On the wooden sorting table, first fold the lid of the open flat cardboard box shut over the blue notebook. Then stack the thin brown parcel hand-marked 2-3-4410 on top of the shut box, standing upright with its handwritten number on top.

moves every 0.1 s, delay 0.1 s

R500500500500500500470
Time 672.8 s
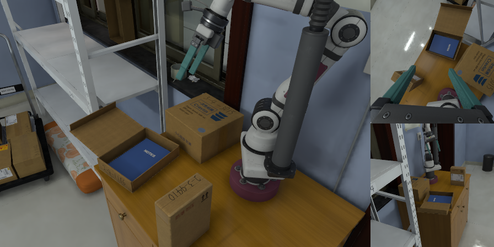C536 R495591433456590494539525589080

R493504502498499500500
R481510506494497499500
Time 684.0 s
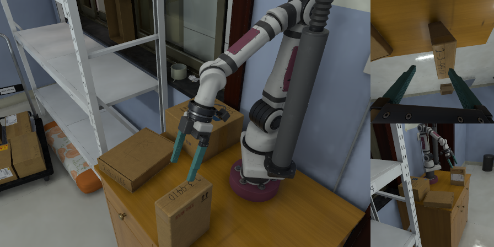C536 R493633381472591471551488415080

R505502476506484504500
R504502480505487503500
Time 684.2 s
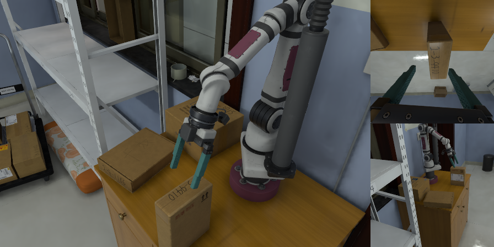C536 R494634374472592473563496423080

R503502486504491502500
R502501492
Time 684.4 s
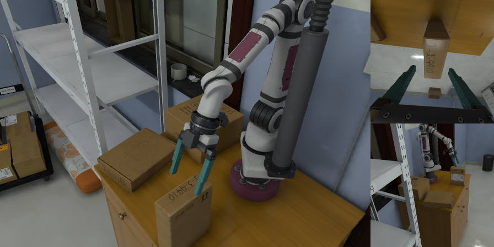C536 R495634371473593474569500427080

hold
hold
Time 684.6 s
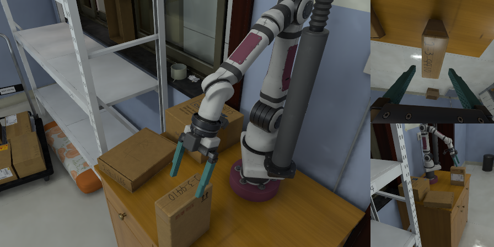C536 R495634370473593474569501428080

hold
R498513499
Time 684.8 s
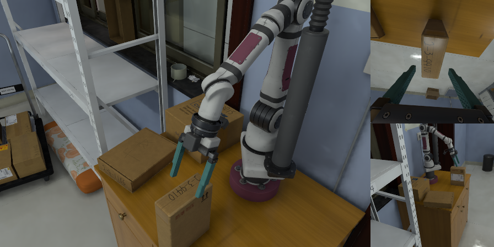C536 R495634370473593474569500428080

R497526498
R496532497
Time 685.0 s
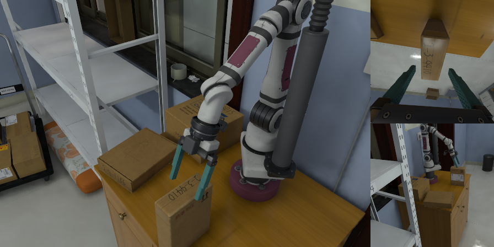C536 R495638370473593474569500428080

R496532496
R496528496
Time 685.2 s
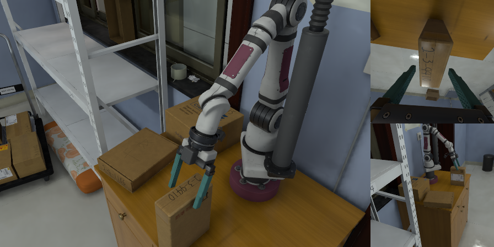C536 R494645369473593474569500428080

R497523497
R498513499
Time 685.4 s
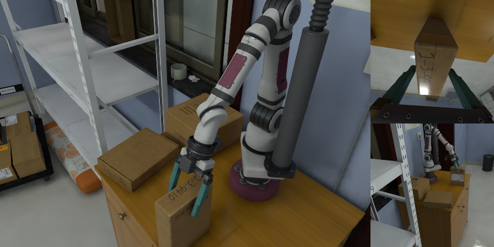C536 R493651368473593474569500428080

hold
R500500500
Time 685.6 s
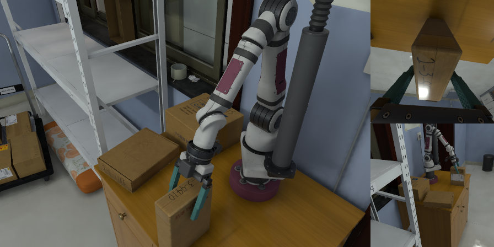C536 R493653368473593474569500428080

hold
R500500500500500500497
hold
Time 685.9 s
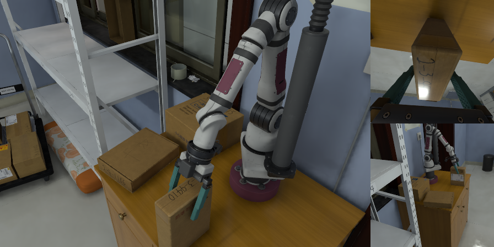C536 R493653368473593474569500428080

hold
R500500500500500500497
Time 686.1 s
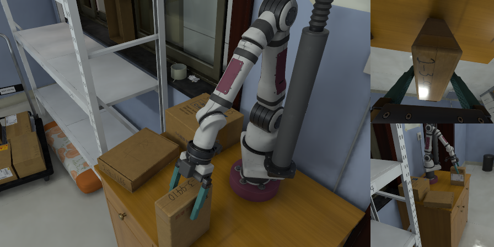C536 R493653368473593474569500428077

hold
R500500500500500500497
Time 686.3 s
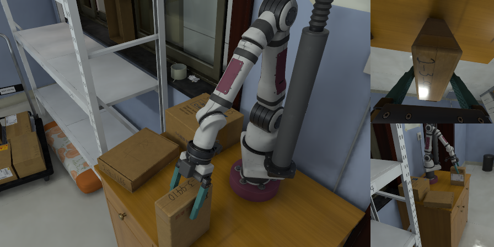C536 R493653368473593474569500428074

hold
R500500500500500500497
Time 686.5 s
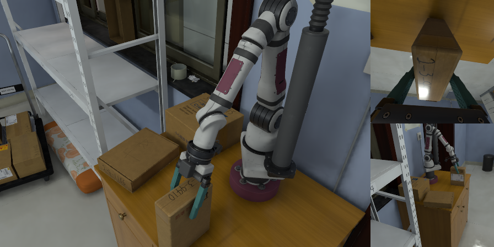C536 R493653368473593474569500428071

hold
R500500500500500500497
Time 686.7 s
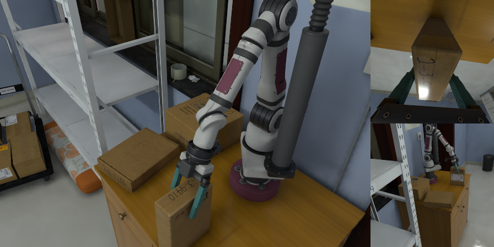C536 R493653368473593474569500428068

hold
R500500500500500500497
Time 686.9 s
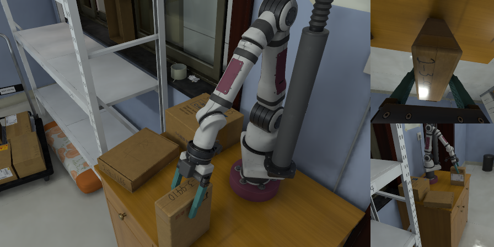C536 R493653368473593474569500428065

hold
R500500500500500500497
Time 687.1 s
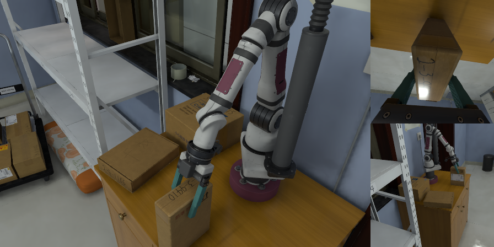C536 R493653368473593474569500428062

hold
R500500499500500500497
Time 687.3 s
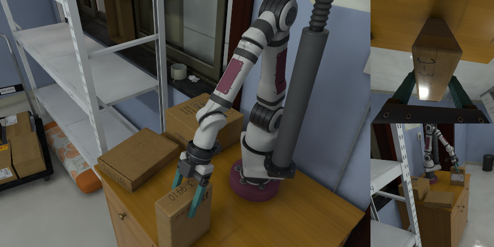C536 R493653368473593474569500428060

hold
hold
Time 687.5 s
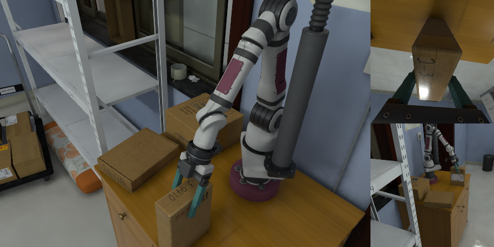C536 R493653368473593474569500428059

R500498500
R500487500
R500473501
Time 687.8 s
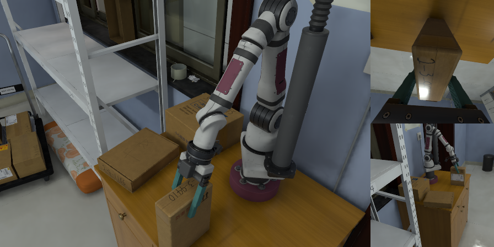C536 R493653368473593474569500428059

R497462505500499500500
R493456511
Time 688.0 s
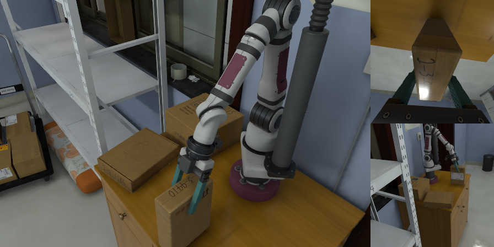C536 R493648368473593474569500428059

R488462522500499500500
R483474531
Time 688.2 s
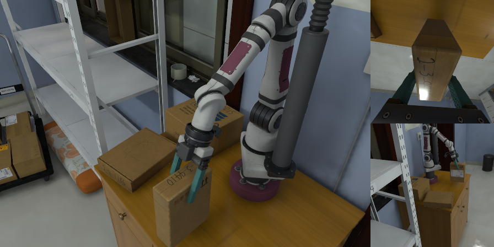C536 R491636372474593474570500428059

R479486537500499501500
R478493539500498501500
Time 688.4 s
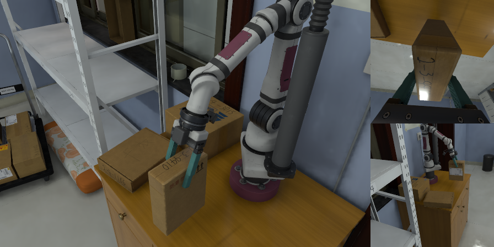C536 R487632379474593473570499429059

R477497542
R477499544501499501500
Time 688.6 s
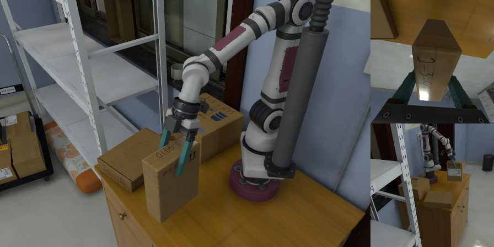C536 R482631387475593472572499430059

R475498547501498501500
R474498549501498500500
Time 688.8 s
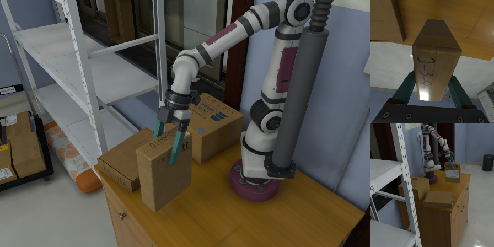C536 R477631397474593472573499431059

R473498550501499500500
R473499550501499501500
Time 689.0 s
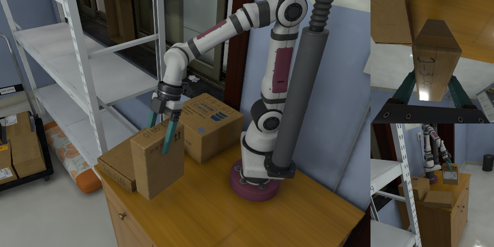C536 R472631407476593471574499433059

R474499550501498501500
R474498550501498501500
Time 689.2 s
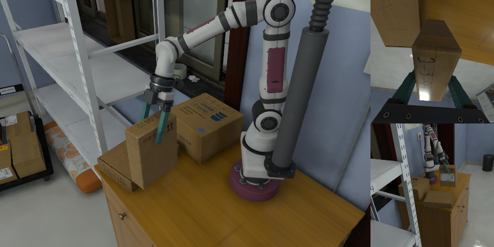C536 R466630417476593471575499434059

R473499550501498501500
R473501550
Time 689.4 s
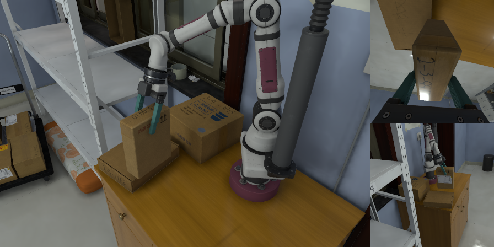C536 R462630425476592471576499435059

R476505546501499500500
R479511540501499500500
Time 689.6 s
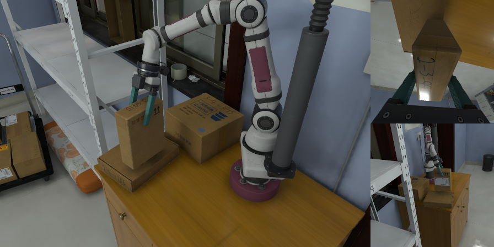C536 R456630436476592470577499436059

R486516527
R493517514501500501500
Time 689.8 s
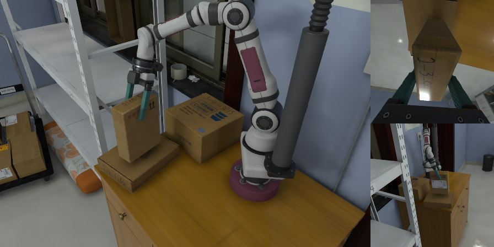C536 R452632444477593470578499437059

R497510506
R500503502
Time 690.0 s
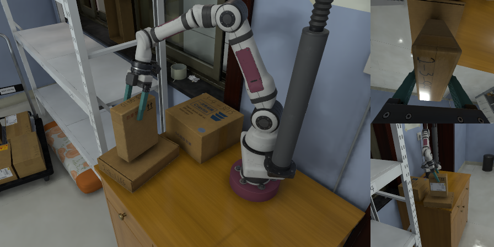C536 R450637448477593470578499437059

hold
R500499500
